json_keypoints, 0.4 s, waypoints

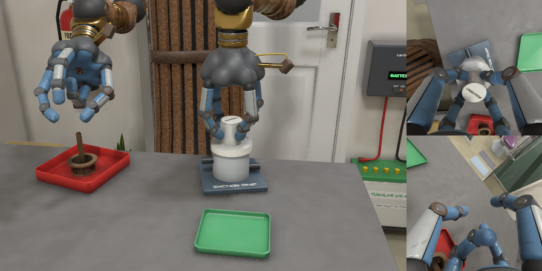R 717 -313 191, 81 -9 -59, -11 -99 -1, 39, tips 0 -30 179, 59 0 179, 0 29 178, 26 0 114. L 670 11 124, 0 0 -100, 90 44 0, 40, tips 0 30 178, 30 1 179, 0 -30 179, -29 0 179. Camera 1486 -118 470, -91 8 -40, 9 100 -1
{"right": {"points": [620.5, -302.7, 261.3, 720.5, -283.8, 191.1, 713.8, -342.7, 190.8], "thumb": [0.0, -29.8, 178.9], "index": [59.2, 0.0, 179.1], "middle": [0.2, 29.2, 178.5], "ring": [26.0, 0.0, 113.7]}, "left": {"points": [669.6, 11.8, 244.1, 696.4, 24.5, 124.0, 642.6, -1.7, 124.1], "thumb": [0.0, 29.8, 178.3], "index": [30.2, 0.6, 178.9], "middle": [0.5, -29.6, 178.7], "ring": [-29.3, 0.2, 178.6]}}

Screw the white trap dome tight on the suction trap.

{"right": {"points": [620.2, -303.0, 261.4, 720.1, -284.1, 191.2, 713.5, -343.0, 190.9], "thumb": [0.0, -29.6, 178.9], "index": [59.3, 0.0, 179.1], "middle": [0.2, 29.3, 178.5], "ring": [25.7, 0.0, 113.8]}, "left": {"points": [668.7, 11.4, 243.7, 696.0, 28.8, 123.6, 641.1, -6.5, 123.8], "thumb": [0.0, 32.8, 177.8], "index": [33.7, 0.0, 178.1], "middle": [0.3, -33.1, 177.9], "ring": [-33.2, 0.6, 178.1]}}
